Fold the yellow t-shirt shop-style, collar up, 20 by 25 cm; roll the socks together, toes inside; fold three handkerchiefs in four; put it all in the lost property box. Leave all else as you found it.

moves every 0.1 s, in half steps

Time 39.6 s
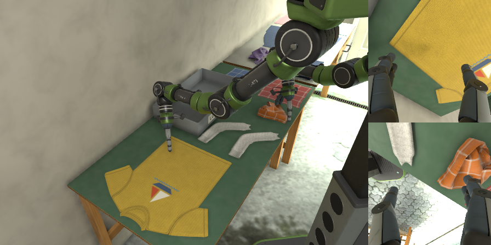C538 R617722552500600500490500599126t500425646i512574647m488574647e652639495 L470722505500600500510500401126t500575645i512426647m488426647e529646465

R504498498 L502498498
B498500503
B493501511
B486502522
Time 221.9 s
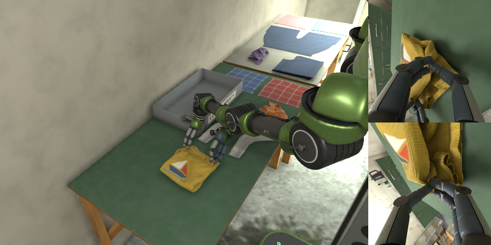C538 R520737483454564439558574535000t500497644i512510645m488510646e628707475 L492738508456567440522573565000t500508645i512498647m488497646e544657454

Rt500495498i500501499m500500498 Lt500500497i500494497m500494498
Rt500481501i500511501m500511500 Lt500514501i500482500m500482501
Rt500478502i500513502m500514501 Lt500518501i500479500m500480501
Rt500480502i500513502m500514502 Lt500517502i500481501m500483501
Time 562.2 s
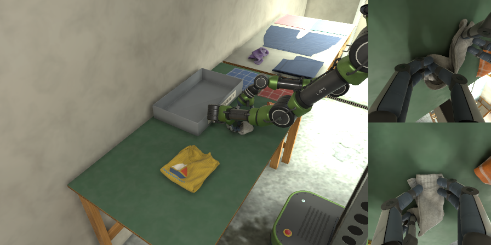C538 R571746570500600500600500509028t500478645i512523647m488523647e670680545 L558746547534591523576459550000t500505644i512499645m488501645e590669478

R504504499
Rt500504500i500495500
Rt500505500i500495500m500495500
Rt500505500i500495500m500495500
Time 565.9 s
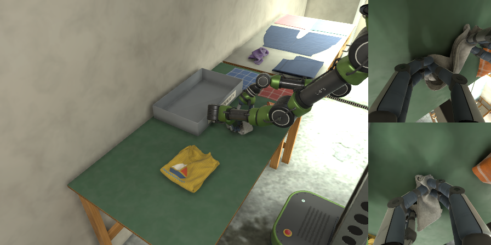C538 R571743570495600500599505511000t500488645i512503647m488505647e673681544 L558746547534591522576459550000t500505644i512499645m488501645e590669478

R504456483497494521500
R504454481497492523500
R505456479497490525500
R505460479497490523500
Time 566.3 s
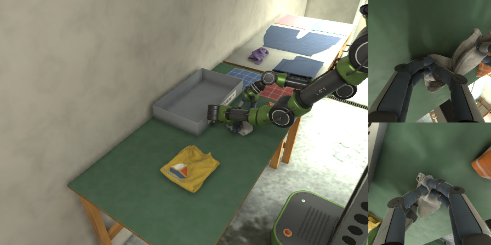C538 R571737567485599498598515514000t500488645i512503647m488505647e680683542 L558746547534591523576459550000t500505644i512499645m488501645e590669478

R505464479497492521500
R505470479496492517500
R503474479496492517500
R503478479496492517500
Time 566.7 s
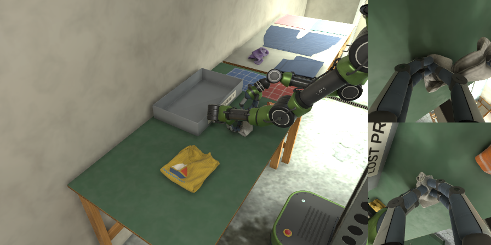C538 R572731563473596495594527519000t500488645i512503647m488505647e685684540 L558746547534591523576459550000t500505644i512499645m488501645e590669478

R504482481496492515500
R504488487497494510500
hold
hold
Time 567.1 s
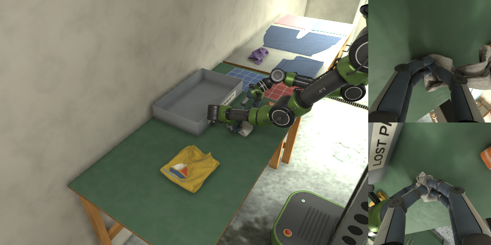C538 R572728561467594493592533522000t500488645i512503647m488505647e688684539 L558746547534591523576459550000t500505644i512499645m488501645e590669478

hold
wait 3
R500500498
hold
hold
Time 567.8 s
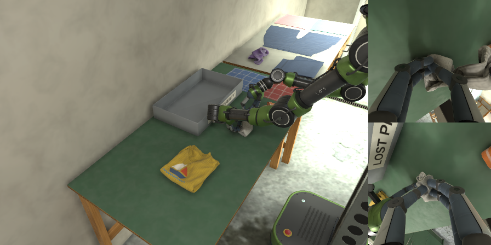C538 R572729561467594492592534522000t500488645i512503647m488504647e688684539 L558746547534591523576459550000t500505644i512499645m488501645e590669478

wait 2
R493500493500494500500
R484500488500486502500
R476502485500482500500
R476504485500480500500
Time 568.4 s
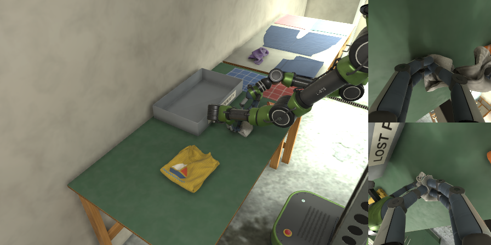C538 R570729559467594491590534527000t500488645i512503647m488504647e685684540 L558746547534591523576459550000t500505644i512499645m488501645e590669478

R476506489500480500500
R479506493498480500500
R480508499498482500500
R478512503500484500500
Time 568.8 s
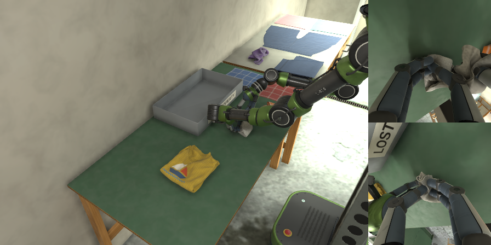C538 R566730558469594487587534536000t500488645i512503647m488504647e680683542 L558746547534591523576459550000t500505644i512499645m488501645e590669478

R478518505500486500500
R478524505500486500500
R481528507500488500500
R481530509500488502500
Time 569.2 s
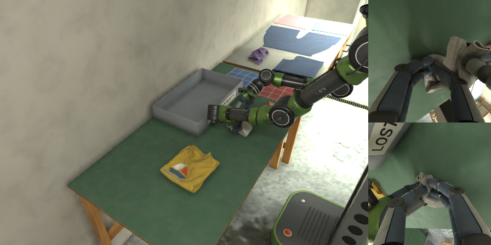C538 R562733559470594484584534543000t500488645i512503647m488504647e675681545 L558746547534591523576459550000t500505644i512499645m488501645e590669478

R485530510500490502500
R487530510
R491530509500494500500
R493530509
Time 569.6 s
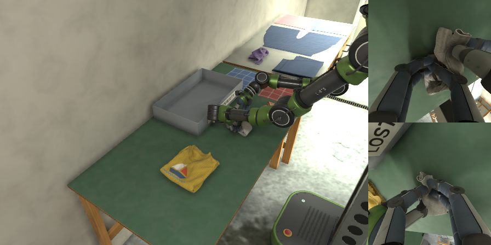C538 R560739560470594483581534547000t500488645i512503647m488504647e670680547 L558746547534591523576459550000t500505644i512499645m488501645e590669478

R495532511500496500500
R497532510
R499522508500498500500
hold
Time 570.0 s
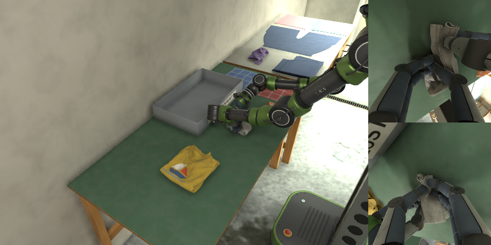C538 R559743562471594482581534548000t500488645i512503647m488504647e668679548 L558746547534591523576459550000t500505644i512499645m488501645e590669478

hold
hold
hold
R498500502505500493500
R495502505510500485500
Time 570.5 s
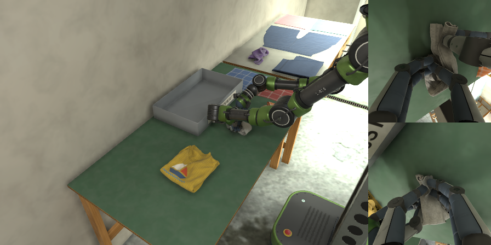C538 R559744562471594482581534549000t500488645i512503647m488504647e667679548 L558746547534591523576459550000t500505644i512499645m488501645e590669478

R491502505513500478500
R489502507515500476500
R491504507515500476500
R491502507515500478500
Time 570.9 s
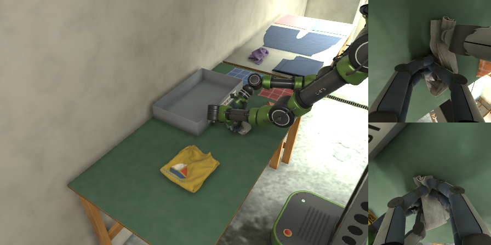C538 R557745564484598490584519551000t500488645i512503647m488504647e661676549 L558746547534591523576459550000t500505644i512499645m488501645e590669478

R495502505512500482500
hold
hold
hold
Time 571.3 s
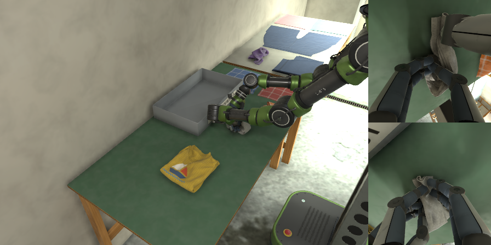C538 R557745564491600495585510551000t500488645i512503647m488504647e657674549 L558746547534591523576459550000t500505644i512499645m488501645e590669478

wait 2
R502500500
Ri500492496 Lt500490495i500505497m500507497
Rt500503498i500500498m500500498 L502496498t500500499i500495500m500496500
Rt500490500i500515500m500515500 L499490496t500520502i500478503m500483502
Rt500481501i500522500m500522500 L491482491t500528501i500472502m500464501
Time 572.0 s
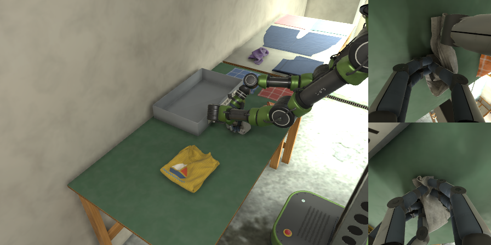C538 R557745564491600495585510551002t500487644i512506646m488507646e657674549 L558746546534591522576459550000t500507644i512495645m488497645e590669478

Rt500480501i500525500m500525500 L482476488t500534501i500465502m500464501
Rt500483500 L476474485t500528499i500466500m500470499
Rt500494500i500513500m500513500 L473474481t500520498i500471499
Rt500499500i500508500m500508500 L473472475t500506500i500477498m500494500
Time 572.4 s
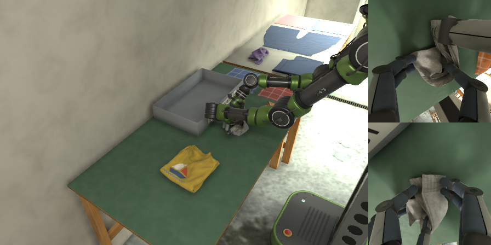C538 R557745564491600495585510551046t500466645i512529646m488530646e657674549 L555742545534591522576460550065t500543645i512462646m488461646e589669477

Ri500506500m500506500 L472468471t500497500m500501500
L474466469502492498500t500494501i500503501m500504501
R504498499t500501500i500503501m500502501 L475464465501484496500t500490500i500516501m500507500
R504490499i500502501m500501501 L475464461501478494500t500487499i500521501m500510499
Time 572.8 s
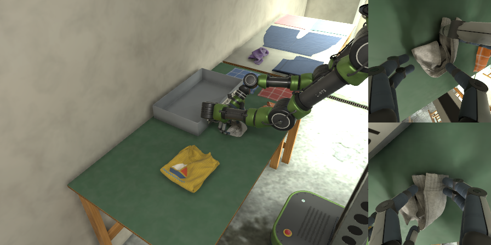C538 R557745564492600495585510551049t500468645i512534646m488534646e657674549 L550737540534591524574459553064t500540645i512455646m488463647e589670474

R504476499500498500500i500501501m500500501 L474462457501476494500t500499500i500506501m500499500
R506460497502488498500i500499501m500499501 L472460453503476494500
R509448493503478496500i500497500m500496500 L471458449503474494500t500506501
R513444490507470493500i500496500 L471456445503474494500i500498500
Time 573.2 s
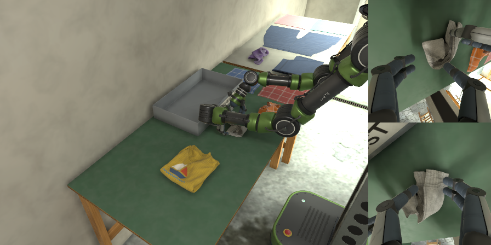C538 R557742564492600495584509554049t500468645i512534647m488534647e658675549 L545732534533590529566456561057t500537645i512463647m488463646e591673467

R515446488507466491500 L470456443503474494500
R515454488509464491500 L470454439503476496500
R515462488507464491500 L469454435501476496500
R517474488505460493500 L467450432501476494500
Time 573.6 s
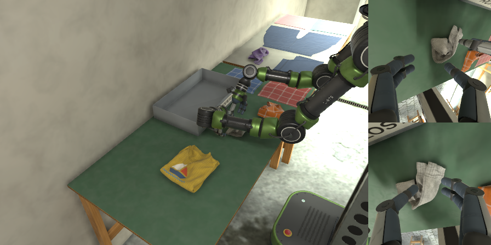C538 R560733562498600499571502571046t500468645i512531647m488531647e656674549 L539724524531588536554452570060t500539646i512462647m488462647e593675461

R517482488503456496500 L469452433501476494500
R516488486502454498500 L479464450
R516492484500452498500 L490480473502490498500
R516492482498452500500
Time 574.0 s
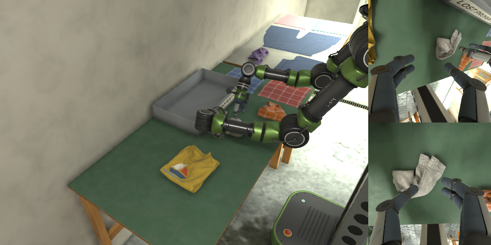C538 R562730560500600501551499586046t500468645i512531647m488531647e654673549 L535718515530587540545450574060t500539646i512462647m488462647e594676457

R516494484498452500500
R516494482500452500500
R516494480500452500500
R513494478500452500500
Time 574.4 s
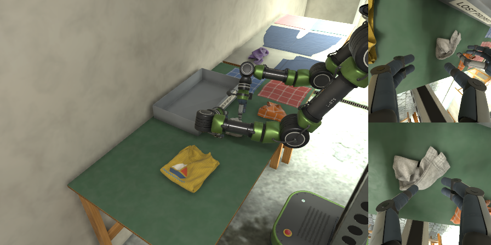C538 R564730557500600500526500597046t500468645i512531647m488531647e652672549 L535717515530586540544450575060t500539646i512462647m488462647e594676457

R513494478500452500500
R513496478500450498500
R515496478500450498500
R515496476500452498500
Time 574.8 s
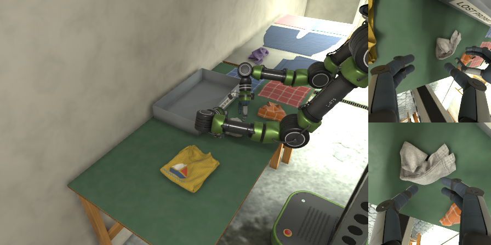C538 R566729553500600500498500600046t500468645i512531647m488531647e649670549 L535717515530587540544450575060t500539646i512462647m488462647e594676457

R513496476500454500500
R510498483500468500500
hold
hold
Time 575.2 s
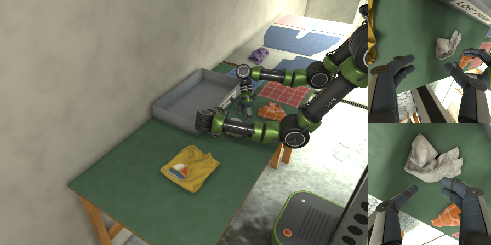C538 R567729550500600500478500598046t500468645i512531647m488531647e648669547 L535717515530586540544450575060t500539646i512462647m488462647e594676457

R504498499498498500500
hold
hold
R502500500500500500500
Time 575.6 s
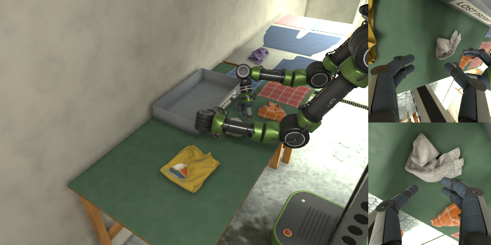C538 R567729550500600500477500597046t500468645i512531647m488531647e648669548 L535717515530587540544450575060t500539646i512462647m488462647e594676457

hold
R502498500
hold
hold
L504498501
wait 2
